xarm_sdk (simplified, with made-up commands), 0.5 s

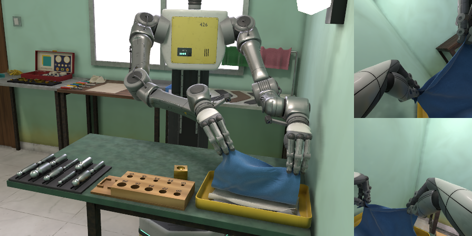R 857 59 949, 49 40 -77, 87 -22 44, 0, tips 17 43 136, 25 54 136, 6 54 137, -11 52 131. L 911 232 911, 48 -12 -87, -84 20 -50, 0, tips 17 -41 135, 26 -53 135, 7 -53 136, -11 -51 132. Base. Camera 1780 -116 1303, -96 3 -28, 2 100 2
right.set_servo_cartesian([856.7, 58.8, 948.9, 150.4, -27.4, 90.6])
right.set_gripper_position(0)
right.move_thumb(17.1, 42.8, 135.6)
right.move_index(25.5, 53.6, 135.6)
right.move_middle(6.4, 54.1, 137.0)
right.move_ring(-11.1, 51.7, 130.9)
left.set_servo_cartesian([911.0, 231.7, 910.9, -150.3, -0.1, -103.4])
left.set_gripper_position(0)
left.move_thumb(16.8, -40.7, 135.3)
left.move_index(25.7, -52.8, 135.3)
left.move_middle(7.2, -53.2, 136.3)
left.move_ring(-11.3, -51.4, 131.7)
base.move(0.0, 0.0, 0.0)

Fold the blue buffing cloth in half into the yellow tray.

right.set_servo_cartesian([876.8, 51.6, 927.8, 149.9, -26.4, 90.9])
right.move_thumb(19.0, 62.0, 128.7)
right.move_index(22.6, 43.8, 131.7)
right.move_middle(5.9, 46.7, 133.3)
right.move_ring(-11.0, 51.5, 130.8)
left.set_servo_cartesian([932.0, 225.2, 888.9, -150.1, 0.0, -103.3])
left.set_gripper_position(5)
left.move_thumb(18.9, -60.0, 128.4)
left.move_index(22.2, -43.7, 132.1)
left.move_middle(6.3, -46.6, 133.0)
left.move_ring(-11.3, -52.2, 131.7)
